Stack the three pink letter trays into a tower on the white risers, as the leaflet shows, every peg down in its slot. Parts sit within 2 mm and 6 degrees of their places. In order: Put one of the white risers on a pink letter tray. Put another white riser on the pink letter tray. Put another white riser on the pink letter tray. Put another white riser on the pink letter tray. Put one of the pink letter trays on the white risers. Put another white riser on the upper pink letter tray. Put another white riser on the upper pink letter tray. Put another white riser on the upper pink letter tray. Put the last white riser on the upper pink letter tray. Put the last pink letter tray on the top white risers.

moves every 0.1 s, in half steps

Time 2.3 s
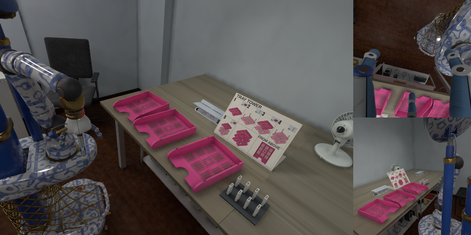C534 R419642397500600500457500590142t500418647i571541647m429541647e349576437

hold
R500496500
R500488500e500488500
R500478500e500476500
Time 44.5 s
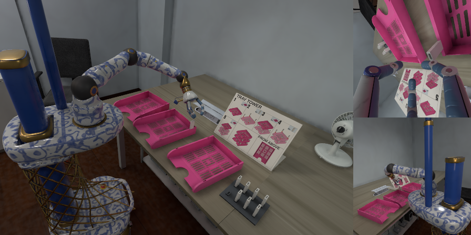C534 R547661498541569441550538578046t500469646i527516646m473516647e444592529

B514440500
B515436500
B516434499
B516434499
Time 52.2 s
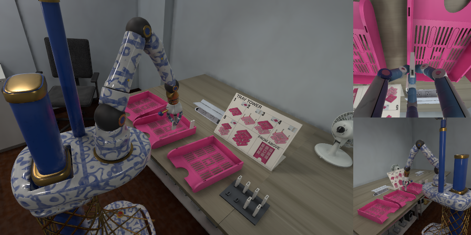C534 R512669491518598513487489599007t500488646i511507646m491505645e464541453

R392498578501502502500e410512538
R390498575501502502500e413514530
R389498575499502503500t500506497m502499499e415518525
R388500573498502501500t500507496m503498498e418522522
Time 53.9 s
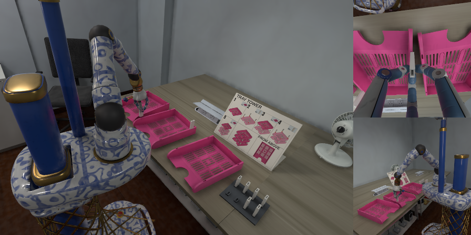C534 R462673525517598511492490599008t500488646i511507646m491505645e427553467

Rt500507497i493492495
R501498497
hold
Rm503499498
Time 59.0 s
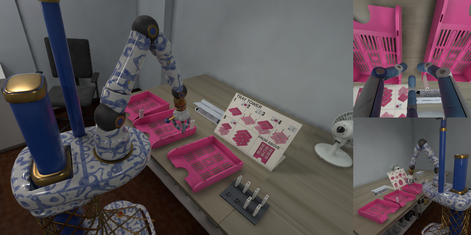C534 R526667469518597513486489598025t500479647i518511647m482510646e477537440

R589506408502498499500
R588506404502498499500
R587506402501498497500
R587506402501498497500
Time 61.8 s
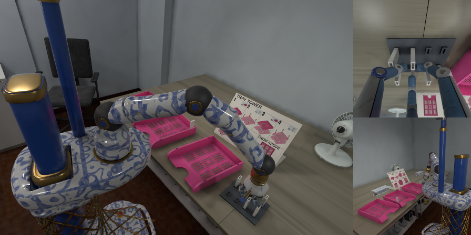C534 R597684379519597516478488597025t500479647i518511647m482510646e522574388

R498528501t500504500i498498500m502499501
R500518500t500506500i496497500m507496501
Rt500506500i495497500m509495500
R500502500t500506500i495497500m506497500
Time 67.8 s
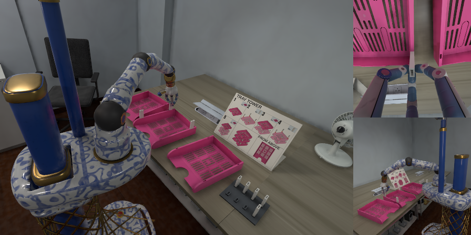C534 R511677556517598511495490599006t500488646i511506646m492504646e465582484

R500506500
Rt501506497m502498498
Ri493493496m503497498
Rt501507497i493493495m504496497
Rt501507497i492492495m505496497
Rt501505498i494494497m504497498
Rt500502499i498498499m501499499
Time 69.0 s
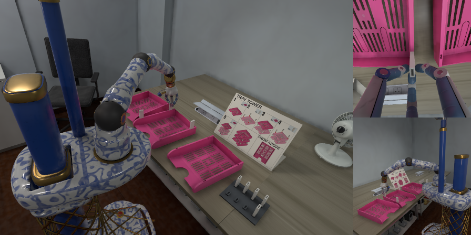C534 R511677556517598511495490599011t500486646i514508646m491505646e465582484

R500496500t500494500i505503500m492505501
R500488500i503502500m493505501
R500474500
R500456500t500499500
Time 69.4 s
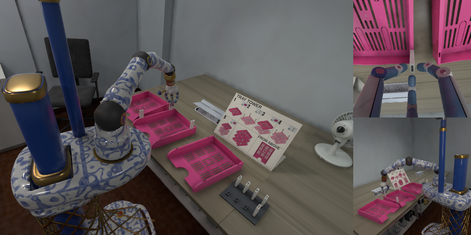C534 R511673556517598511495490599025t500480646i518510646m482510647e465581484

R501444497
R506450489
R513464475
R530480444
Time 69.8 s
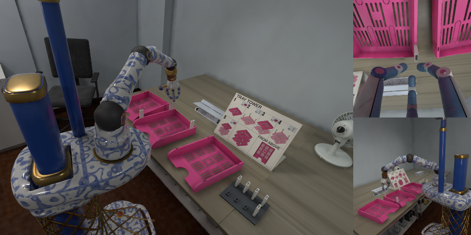C534 R513664553517598511495490599025t500479646i518510646m482510647e465574481

R545488416500498500500
R555494394
R560498386499498498500e523438451
R562498380499496498500e527446450
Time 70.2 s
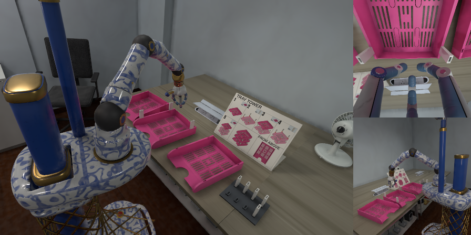C534 R524663530518598512493489599025t500479646i518510646m482510647e469560471

R562498380e534452447
R564500380500498500500e540460446
R565502381500498500500
R563502382497496499500
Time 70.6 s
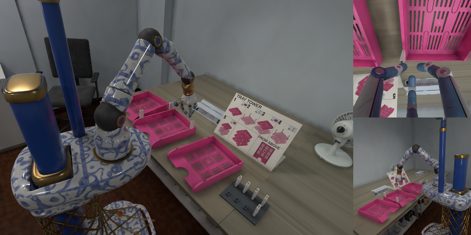C534 R537664504518597513490488599025t500479646i518510646m482510647e477550459

R562502380497496499500
R560504381500498500500
R562504380500498500500
R563506382500498500500
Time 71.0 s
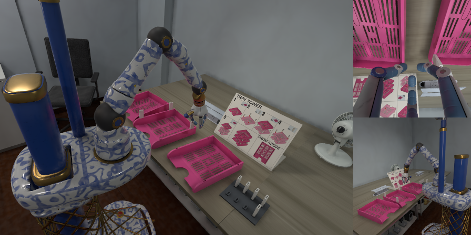C534 R548664482518597514488489599025t500479646i518510646m482510647e487546445

R563508382500498500500
R562508380499496498500
R562508380
R560508381502498499500e543508432
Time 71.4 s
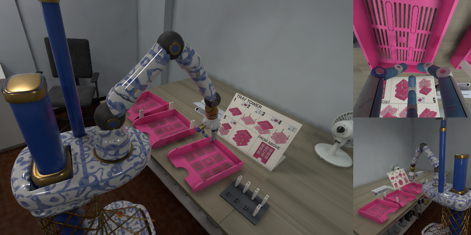C534 R563666454518597514485489598025t500479646i518510646m482510647e498546430

R560510381502498499500
R562508380501496497500
R561508383
R563508382500498500500
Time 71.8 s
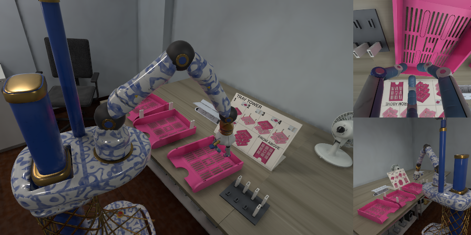C534 R574668432519597515483488598025t500479646i518510646m482510647e506549415

R560510381500498500500
R560510381501496497500
R560508381
R562508380501498497500e531548439
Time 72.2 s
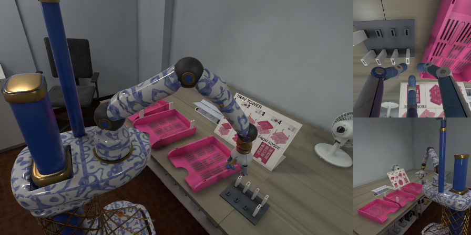C534 R588670403518597516481487597025t500479646i518510646m482510647e514557400

R561510383501498497500
R558510386501496497500
R555510390
R547512406499498498500
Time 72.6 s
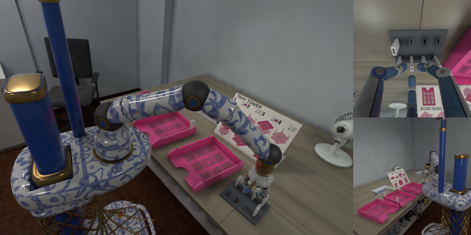C534 R600673379518597517478487597025t500479646i518510646m482510647e520570387

R537514428
R523518458
R512522477
R506514493
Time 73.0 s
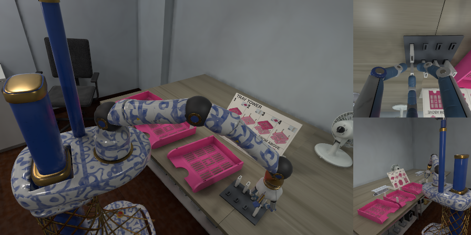C534 R605677371518597517478487597025t500479646i518510646m482510647e523580381

hold
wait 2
R500500500
hold
hold
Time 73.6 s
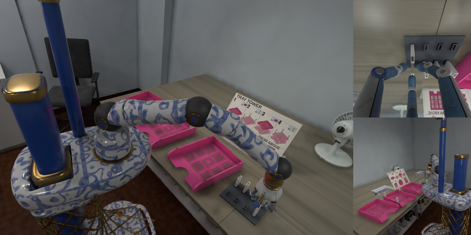C534 R605677371519597517478487597025t500479646i518510646m482510647e523581381

R499510503501498497500
R499522503
R500532500
R502538499
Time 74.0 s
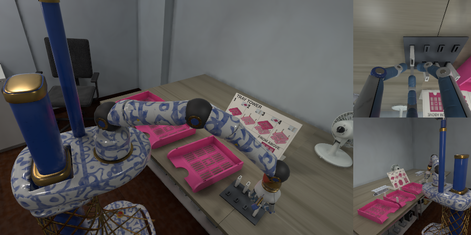C534 R605681371520596518477487596025t500479646i518510646m482510647e524583381

R500536500
R500528500t500502501i499499501m503499500
R498518501t500508501i494496501m507496500
R500508500t500502500i499499500m502499500
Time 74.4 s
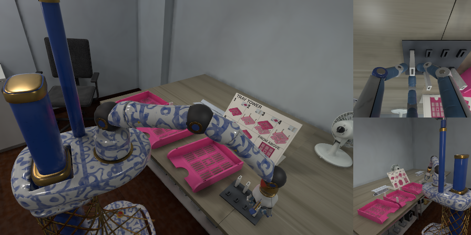C534 R605687371520596518477487596021t500482647i516509647m484509647e525587380

Rt500505498i493496497m507496497
Rt500505500i496498500m504498500
Rt500504500
Rt500499500i502501501m502499501
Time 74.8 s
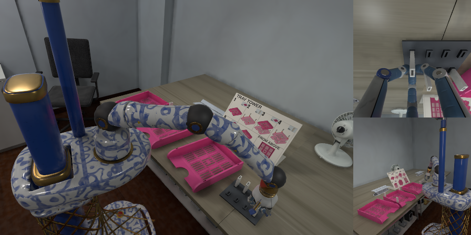C534 R605687371520596518477487596010t500487647i512507647m489506647e525587380

Rt500501498i497497497m502499498
Rt500505497i492495495m506496496
R500496500t500507497i491495495m507496495
R500488500t500507497
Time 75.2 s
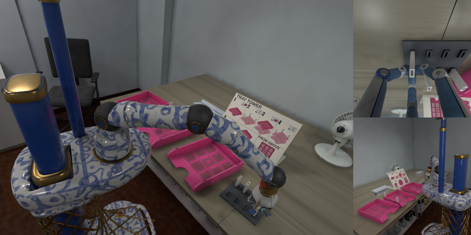C534 R605687371520596518477487596007t500487646i510507645m492505645e525587380

R500478500t500504499i496497498m502499499
R500464500
R500448500
R498430501t500504498i496496498
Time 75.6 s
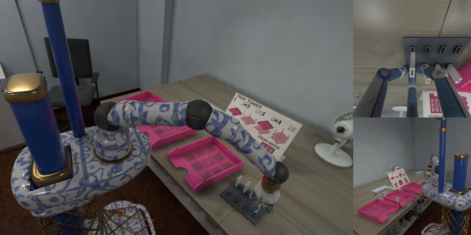C534 R605680371520596518477487596007t500488646i510507646m492505645e523582381

R500422500
R500448500m503498498
R500482500t500505498i495495497m504497498
R500498500t500504498i496495497m503498498
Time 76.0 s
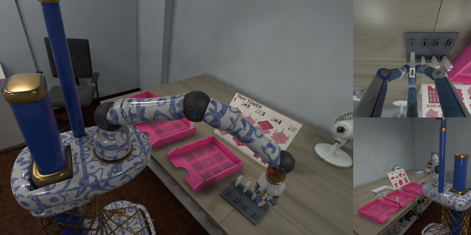C534 R605669371520596518477487597007t500488646i511507646m492505645e521576381

hold
Rm502499499
Ri496496498 B499503500
B498510500
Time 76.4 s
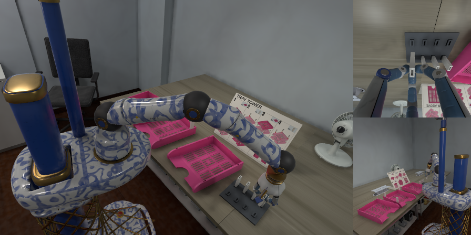C534 R605669371520596518477487596007t500488646i511507646m492505645e521576382

B496518500
B494525500
B492531500
B490537500
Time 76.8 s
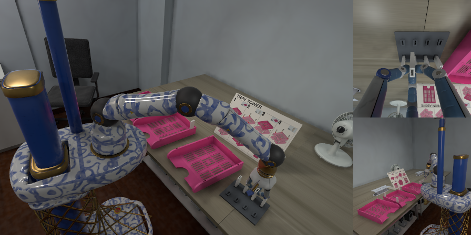C534 R598669379520596518477487596007t500488646i511507646m492505645e515576389

B489543500
B488547500
B488550500
B487552500
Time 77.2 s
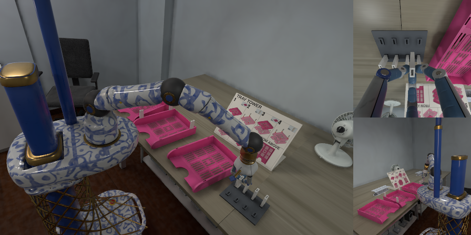C534 R587669393520596518477487596007t500488646i511507646m492505645e502576405

B487553500
B487553500
B487551500
B488548500
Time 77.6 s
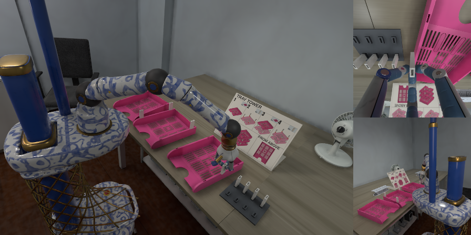C534 R571669412520596518477487596007t500488646i511507646m492505645e487576422

B489545500
B490540500
B491534500
B493528500
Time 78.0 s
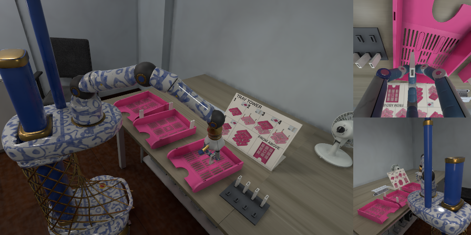C534 R559669426520596518477487596007t500488646i511507646m492505645e476576436

B495522500
B497514500
hold
hold
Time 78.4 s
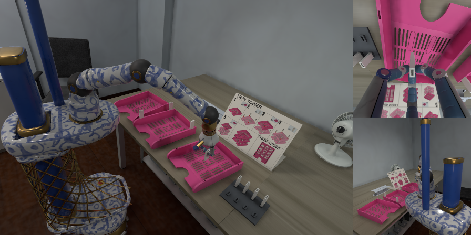C534 R555669431520596517477487596007t500488646i511507646m492505645e472576441

hold
hold
R475498517500502500500
R448498537498504501500
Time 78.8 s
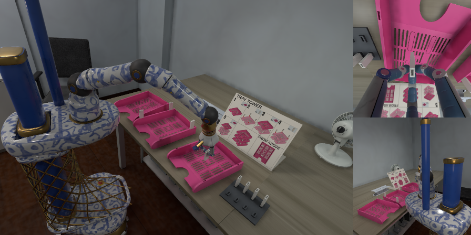C534 R555669431520596518477487597007t500488646i511507646m492505645e471574441

R421496559499506503500
R404496571497506503500t500505497i495494496m503497498
R396498577498506505500t500506497i494494496
R393498580498508505500i493494496m504496497
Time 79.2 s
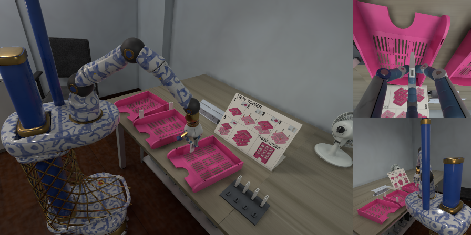C534 R538669444520597515481489598007t500488646i511507646m492505645e461556448

R391498581498508505500t500507497i494494496
R393498580498508505500m504497498
R396500577500506504500
R402502572500506504500
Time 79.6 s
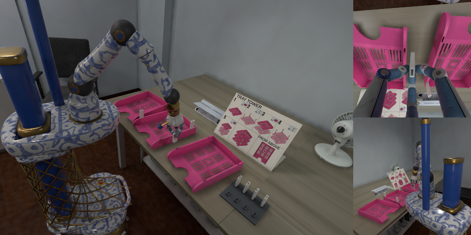C534 R512669462519597512488490599006t500488646i511506646m492504645e451544457

R417506561500506504500
R436512549500504504500
R460520530500502504500t500504498i497496498m501500499
R480524515
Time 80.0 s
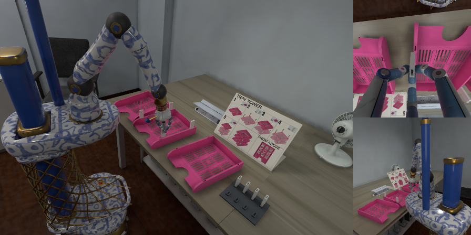C534 R499670472518598511491490599006t500488646i511506646m492504645e447540463

R493518505m501499499
R498506501501500502500i497495498
hold
hold
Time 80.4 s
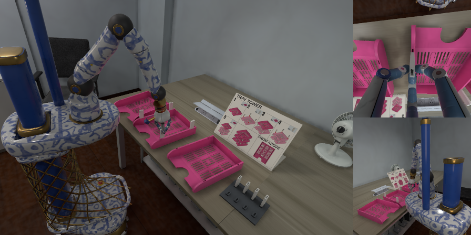C534 R497673473517598512492490599007t500488646i511507646m492505645e448541463

hold
R495504498498500501500
R490510496496500502500
R490508496
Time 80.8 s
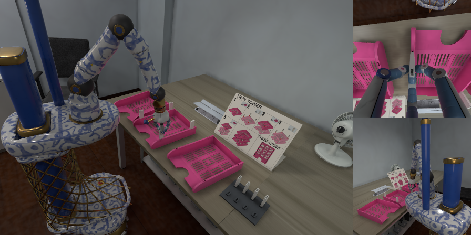C534 R496675473516598510492491599007t500488646i511507646m492505645e448541463

hold
hold
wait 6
R498500501
hold
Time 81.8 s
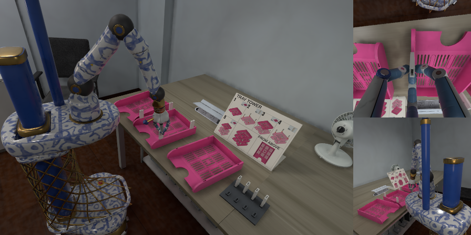C534 R496675473516598510492491599007t500488646i511507646m492505645e448541463

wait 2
R500500500
R500504500
R498510501
R498514501
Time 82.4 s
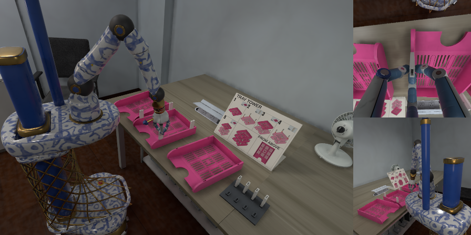C534 R495676473516598510492491599007t500488646i511507646m492505645e449542463

R500512500
R502506499
hold
Rt500506497i495495497m503499499
Ri494494497m504498499
Rt500507497i493494496m504498498
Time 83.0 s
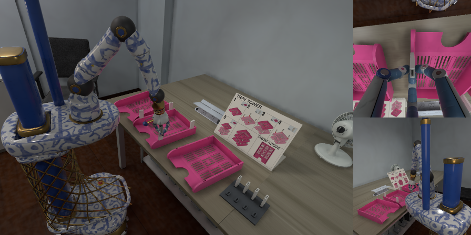C534 R495677473516598510492491599009t500487646i511508646m492505645e450543463

Rt500505498i495495497m503498498
Rt500502499i498498499m501499499
R500500500t500499500i501500500m499500500
Rt500498500i501501500m499501500
Rt500498500i502501500m498501500
Rt500498500i502501500m497502500
Rt500495500i505502500m494503500
R500498500t500495500m493503501
R500488500t500495501i504502501m494503502
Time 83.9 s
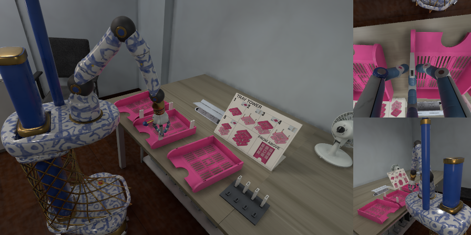C534 R495677473516598510492491599019t500482646i515510646m486508645e450543463

R500476500
R500458500m498501501e467476518
R499444503t500497500i503501500m497502500e457470521
R498448510500504500500t500492500i507504500m492504500
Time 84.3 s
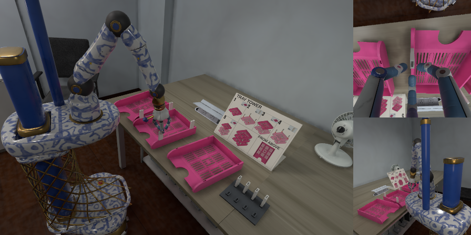C534 R496669473516598510492491599025t500479646i518511647m483510646e444538466

R497462519501510502500t500490500i509505500m491505500
R495478544503520503500
R492490569505532502500
R486500586505542502500
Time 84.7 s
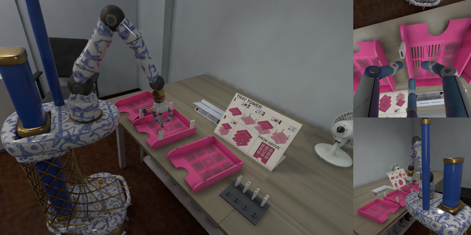C534 R494663482517598510506489599045t500469646i526515647m474515646e438535472

R483504594508546503500i501500500
R482508597510546502500
R482508597509546501500
R480510595508548499500
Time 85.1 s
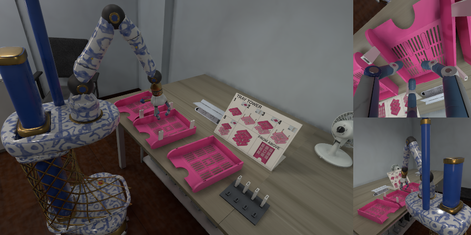C534 R491665502519598509539484591046t500469646i527515647m474515646e436536486

R477510594508548499500
R472510592508548499500
R472510592508548499500
R469510591507546497500
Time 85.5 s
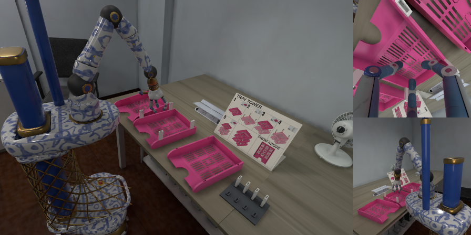C534 R487667519522597508565479573046t500469646i527515647m474515646e428539503

R466508588507546495500e432528585
R461508588508548494500e418534584
R457510588508548494500
R453512585506546493500
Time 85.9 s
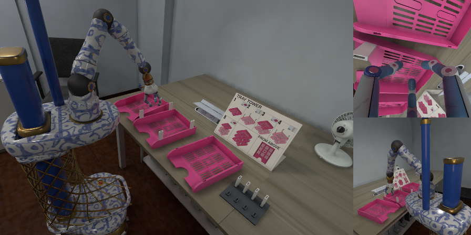C534 R480669538527596504585474545046t500469646i527515647m474515646e412547520

R453510583506546493500
R448510583506546493500
R447510579503546492500
R443512576503548492500
